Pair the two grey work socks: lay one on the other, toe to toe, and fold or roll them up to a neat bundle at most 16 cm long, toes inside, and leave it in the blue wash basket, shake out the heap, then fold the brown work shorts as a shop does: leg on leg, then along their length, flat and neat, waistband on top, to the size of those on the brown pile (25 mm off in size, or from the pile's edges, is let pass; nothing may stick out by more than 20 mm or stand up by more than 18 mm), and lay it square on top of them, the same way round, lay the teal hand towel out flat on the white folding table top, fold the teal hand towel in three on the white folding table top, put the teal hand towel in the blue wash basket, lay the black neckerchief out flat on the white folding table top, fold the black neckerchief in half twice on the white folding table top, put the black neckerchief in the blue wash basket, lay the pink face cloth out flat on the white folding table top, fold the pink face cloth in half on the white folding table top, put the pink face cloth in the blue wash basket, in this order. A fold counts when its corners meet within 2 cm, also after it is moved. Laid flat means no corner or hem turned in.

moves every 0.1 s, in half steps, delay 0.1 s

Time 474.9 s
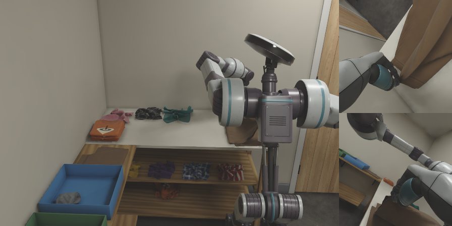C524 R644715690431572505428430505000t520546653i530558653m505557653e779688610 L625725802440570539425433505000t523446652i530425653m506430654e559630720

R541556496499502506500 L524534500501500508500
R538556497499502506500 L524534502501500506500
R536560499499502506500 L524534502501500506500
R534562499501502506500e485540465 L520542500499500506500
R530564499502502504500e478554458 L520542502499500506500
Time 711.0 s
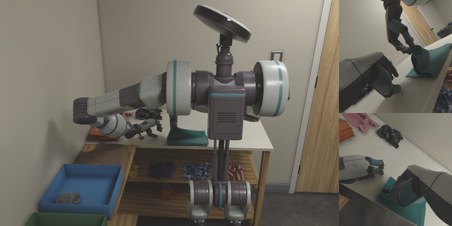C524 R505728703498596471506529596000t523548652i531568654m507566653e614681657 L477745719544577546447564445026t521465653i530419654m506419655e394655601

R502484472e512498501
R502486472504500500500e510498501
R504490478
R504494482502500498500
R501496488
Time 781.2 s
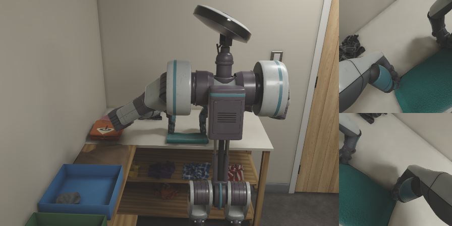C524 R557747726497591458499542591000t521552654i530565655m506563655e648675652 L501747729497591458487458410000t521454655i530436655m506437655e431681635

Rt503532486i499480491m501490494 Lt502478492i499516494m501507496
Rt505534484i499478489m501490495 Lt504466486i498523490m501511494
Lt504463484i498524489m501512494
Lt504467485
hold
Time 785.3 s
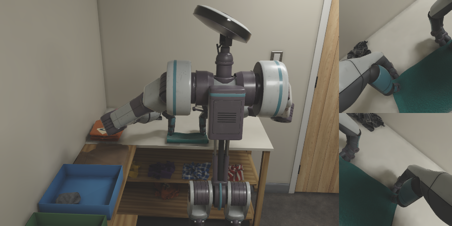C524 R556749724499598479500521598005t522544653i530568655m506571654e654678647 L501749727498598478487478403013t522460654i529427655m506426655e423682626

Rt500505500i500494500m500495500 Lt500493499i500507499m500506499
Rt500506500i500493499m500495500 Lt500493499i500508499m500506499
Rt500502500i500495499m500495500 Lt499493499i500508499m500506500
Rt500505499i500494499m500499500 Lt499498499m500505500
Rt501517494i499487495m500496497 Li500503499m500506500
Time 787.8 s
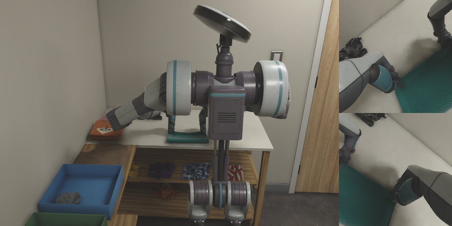C524 R556746726498593463499537593000t521546654i529564655m506562653e649674652 L501747730498593463486463408000t523456654i531437655m506439653e429680634

R500502502 L500500500498500500500
R500500504498500500500 L500498502
R501498506 L501498506496500502500
R501496508496500500500 L501498508
R501498508 L501498506498500502500
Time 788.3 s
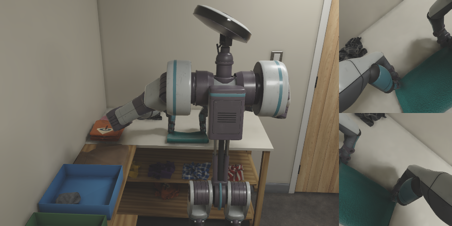C524 R557746727498592462499538592000t521546654i529564655m506562653e648674653 L501746731498592461486461409000t523456654i531437655m506439653e430680635

hold
hold
L500500500
hold
hold
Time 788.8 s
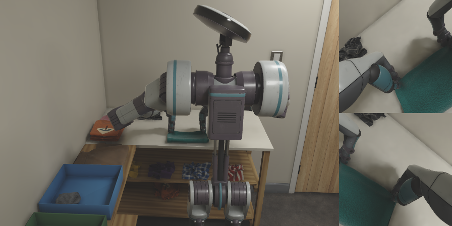C524 R557746728498592461499539592000t521546654i529564655m506562653e648674653 L501746731497592461487461409000t523456654i531437655m506439653e430680636

hold
Rt503527489i500483492m501497497 Lt502471489i498515494m500502498
Rt501507496i501500498m500509500 Lt500491495i499497499m500491500
Rt500492499i500514501m500514501 Lt499506499i499487500m500486501
Rt499488500i498514499m500517502 Lt499510499i499483500m500484501
Rt500486501i499515499 Lt500512501i499484499m500486502
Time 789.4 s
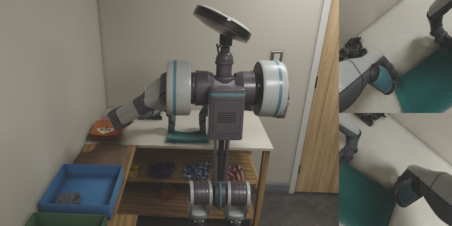C524 R557746728498592461499539592014t522541653i530575655m506575654e648674653 L501746731497592461487461409014t522460653i530426655m506426654e430680636

Rt500494500i500506499m500505500 Lt500506500i500493499m500493500
Rt500499500i500501500m500501500 Lt500501500i500500499m500498500
Li500502500
R500498502506500501500 L499496506504500500500
R501494508512500501500 L501492512510498499500
R503492514514500501500 L503490516514498497500
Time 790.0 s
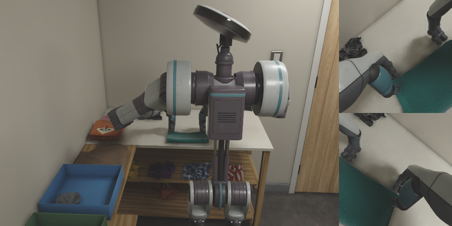C524 R556746728498593463499537593025t521535653i530580655m506581655e649674653 L501746732497593463487463408025t521465653i529420654m506419654e430680635

R503492516514500499500 L503492516514500499500
R501492516512500499500 L500492518512500499500
R501490516512500499500 L501490516512500499500
R503486514512500499500 L501486514512500499500
R501484510514500499500 L501484510512500499500
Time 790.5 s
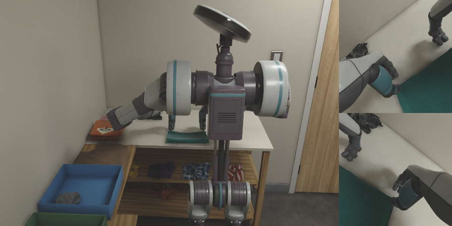C524 R557743733498597474499526597025t521535653i530580655m506581655e651673652 L502743737498597474487474404025t521465653i529420654m506419654e429680634

R500480502512500499500 L500480504512500499500
R499480494510500499500e516492497 L499478492510500499500
R499474484512500499500e523490494 L498474482512500499500
R498470474514500499500 L498472474516500499500
R497476462516500499500 L497478464518500500500
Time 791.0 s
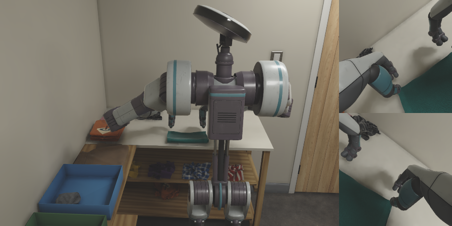C524 R557738732499599485500515599025t521535653i530580655m506581655e655672650 L502738736499599484487484402025t521465653i529420654m506419654e423679629

R496490451516500499500 L496490451516500499500
R497502442516500499500 L495498443516500497500
R495500439516500499500e527516472 L495498439516500497500e457494444
R495502439514500499500e522514474 L495502439514500499500e461492446
R495504443514500497500e518516476 L497506442514500499500e466494449
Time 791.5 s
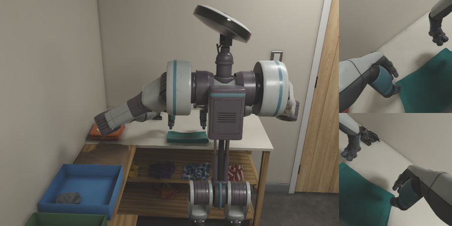C524 R556735720499600500500500600025t521535653i530580655m506581655e662676643 L501735724500600500487500401025t521465653i529420654m506419654e413678615

R496514449512500497500e512520477 L498512450512500499500
R498520456510500499500e510522479 L498518458510500499500
R497518468506500501500e506516482 L497516470506500499500
R498516478504500500500 L498514478504500500500
R499508490 L499508490502500500500
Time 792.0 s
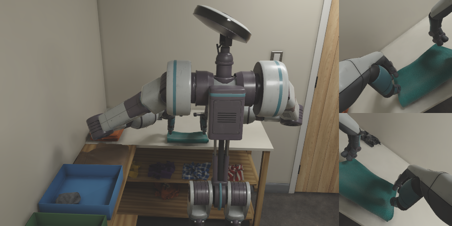C524 R555739709500600510500490600025t521535653i530580655m506581655e665680638 L500739713501600509487509401025t521465653i529420654m506419654e408678605

R500506496
hold
hold
Lt499509500i500507500m500508500
Lt496526500i500508500m500509500
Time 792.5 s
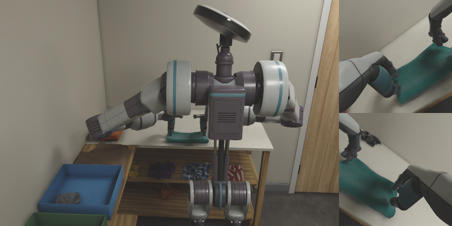C524 R555740708500599510500490599025t521535653i530580655m506581655e665681638 L500740712501600510487510401025t521465653i529420654m506420654e408678605

Lt495523502i500508500
Lt495523500
Lt496522498
Lt497522496
Lt498517496
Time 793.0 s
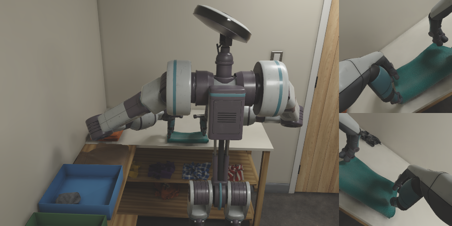C524 R555740708500599510500490599025t521535653i530580655m506581655e665681638 L500740712501600510487510401053t515501653i529429654m506428654e408678605

Lt498515496
Lt498514495
Lt498513495
Lt499510496
Lt500505498
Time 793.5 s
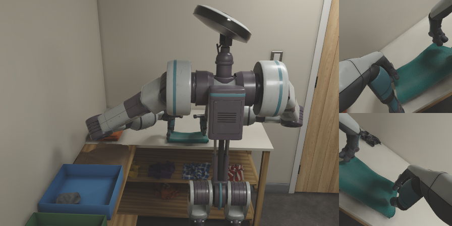C524 R555740708500599510500490599025t521535653i530580655m506581655e665681638 L500740712501600510487510401076t512525646i529429654m506428654e408678605

Rt499489500i500492500m500492500 Lt500503498
Rt496473500m500491500
Rt495475502i500493500
Rt495476500 Lt500499501
Rt496478498 Lt500498501
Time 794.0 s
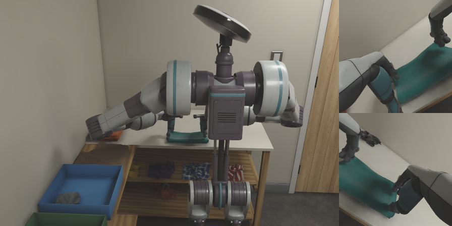C524 R555740708500599510500490599042t517510655i529572655m506572655e665681638 L500740712501600510487510401081t511530643i529429654m506428654e408678605

Rt496477496 Lt500499500
Rt497481495 Lt500502499
Rt498483494 Lt500500501
Rt498485494
Rt499488495 Lt500502499
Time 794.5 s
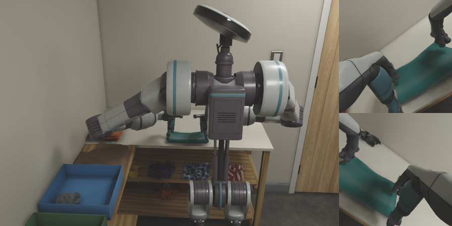C524 R555740708500599510500490599072t512480648i529572655m506572654e665681638 L500740712501600510487510401077t512526646i529429654m506428654e408678605

hold
hold
R500504500 L500504498
R500508498 L500508498502500500500
R498514498500500498500 L500514498
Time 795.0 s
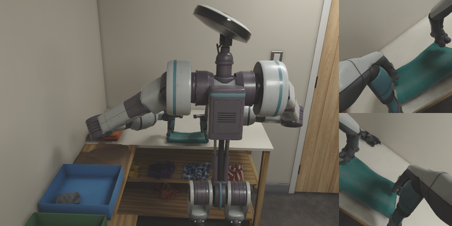C524 R555740708500599510500490599079t512473645i529572655m506572654e665681638 L500740712501600510487510401081t511530644i529429654m506428654e408679604

R498518496502500498500 L500518496
R498524496 L499522494502502500500
R499528494 L499524494
R498524496502500500500 L501524494502500500500
R496520496 L502520496502500498500
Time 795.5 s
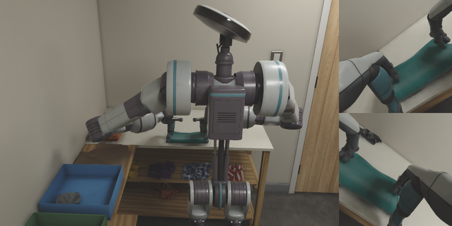C524 R555746707501599511500489599079t512472645i529572655m506572654e664684636 L500745711500599511486511402081t512530644i529429654m506428654e409681602

R498516498 L500516496
R498512498 L498510498
L500506498
hold
hold
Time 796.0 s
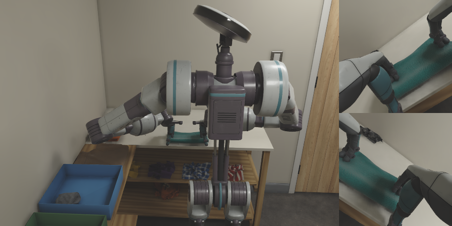C524 R555749706501599512500488599080t512472645i529572655m506572654e663685635 L500748710501599512486512402081t512530644i529429654m506428654e409682601

hold
R500502500
L500502500
R500504500 L500504500
R500504500
R500504500
R500504500
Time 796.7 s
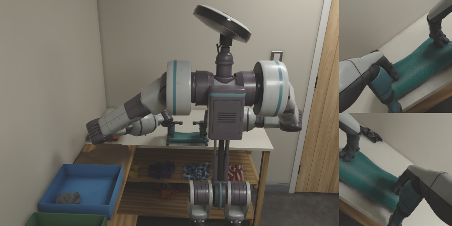C524 R555749706501599512500488599080t512471645i529572655m506572654e663686635 L500749710501599512486512402081t512530644i529429655m506428654e409682601

R501504494 L498504496
R499502486 L499504486
R498502478 L498502478
R498502476 L498502476
R498504474 L498502476
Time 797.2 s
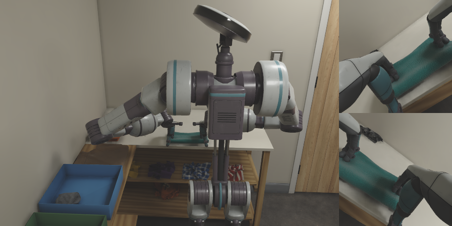C524 R555749703501599512500488599081t512471644i529572655m506572655e664687633 L500749707501599512486512402081t512530644i529429655m506428654e408681599

R498504474 L498502476
R498504480 L498502480
R499502490
hold
hold
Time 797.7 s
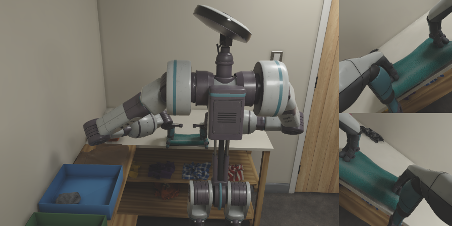C524 R554749699501599512500488599081t512471644i529572655m506572655e664688632 L500749702501599512486513402081t512530644i529429655m506428654e406681596

R500502496504500498500 L498504496504500500500
R499502492508500499500 L499504492508500501500
R499504486514500499500 L499504486514500499500
R500504482518500500500 L500504482520498498500
R498508478524500498500e502516480 L498506480524498498500
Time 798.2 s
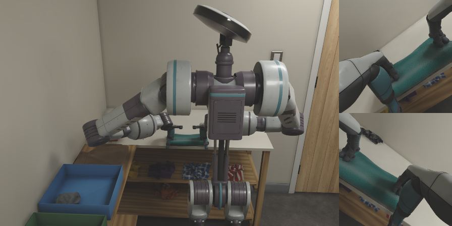C524 R554750698501598520500480598081t512471644i529572655m506572655e664690629 L500749701501598520486520403081t512530644i529428655m506428654e406682591

R498506476526500496500 L498506478526500498500
R498506476528500497500 L498506478528500498500
R498508476528500498500 L498508476528500498500
R498508476528500498500 L498508476530498499500e510526437
R500508476528500498500 L498508478530498499500e514528435
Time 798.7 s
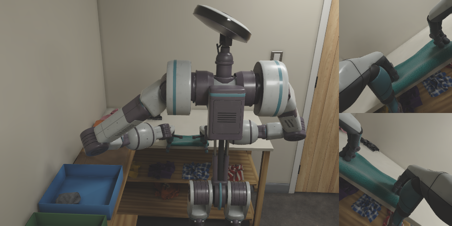C524 R554750693503591542499458591081t512471644i529572655m506572655e664696623 L499750696503591542487542410081t512530644i529428655m506428654e407687576

R498510478530500499500 L498510480530500499500
R498508478530500499500e492518481 L498510480530500499500
R498510478528500497500 L498512478530500499500
R498508478528500497500 L498510480528500497500
R498512478528500498500 L496510480528500497500
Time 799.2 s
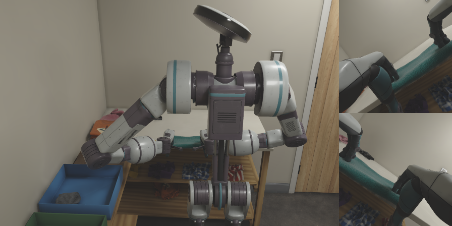C524 R553752689505577563498437577081t512471644i529572655m506572655e662701618 L499752692504577564488564424081t512530644i529428655m506428654e413695559

R498510478528500498500 L496510480530500499500
R500508480526500498500e485516489 L498512480526500498500
R498508482524500498500 L499510484522500498500
R499506488518500498500 L499506488518500500500
R499506490512500499500 L501506492514500499500
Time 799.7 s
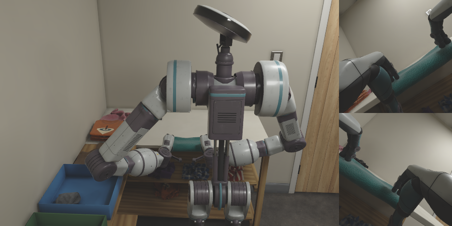C524 R553753684506561579497421561081t512471644i529572655m506572655e659705614 L499753688505561579489579440082t512530644i529428655m506428654e419700550

L500502496
R500504498502500500500
hold
R500502500
L500502500
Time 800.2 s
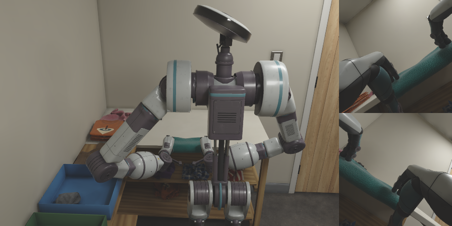C524 R553753683506557582497418558081t512471644i529572655m506572655e659705614 L499753687506557582489582443081t512530644i529428655m506428654e419700550

hold
L500502500
hold
L500502500
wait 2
R500504502510500499500 L498506502508498501500
R500508504520500498500 L500508504516500499500
R500512504524500498500 L500510504518500498500
R499510506522500500500e480508504 L502508504518500498500
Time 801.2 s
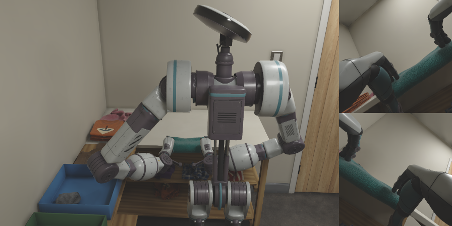C524 R553753684506550587496414550081t512471644i529572655m506572655e656707613 L499754688505551586489586449081t512530644i529428655m506428654e421702551

R500508504514500499500 L502506504512500499500
hold
hold
hold
Rt501508504
Rt502521508
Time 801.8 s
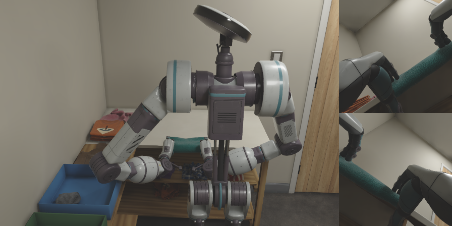C524 R553754684506542591495409542081t512471644i529572655m506572655e654708614 L499754688506545589490589456081t512530644i529429655m506428654e422703552

Rt503518507
Rt504528507
Rt504523504
Rt503520503
Rt503515500
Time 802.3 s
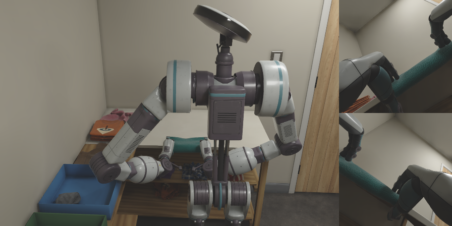C524 R553754684506542591495410542046t517506655i529572655m506572655e654708614 L499754688506545589490589455081t512530644i529429655m506428654e422703552

Rt503514499
Rt502513498
Rt502510498
hold
hold
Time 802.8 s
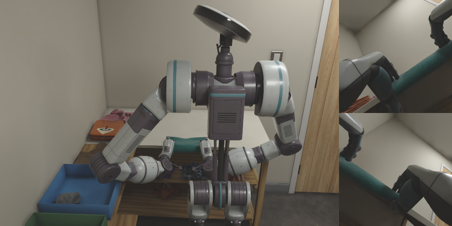C524 R553754684506542591495410542026t520526653i529572655m506572655e654708614 L499754688506545589490589455081t512530644i529429655m506428654e422703552

Lt500498501
Lt501487506
Lt502483507
Lt503479507
Lt504473506
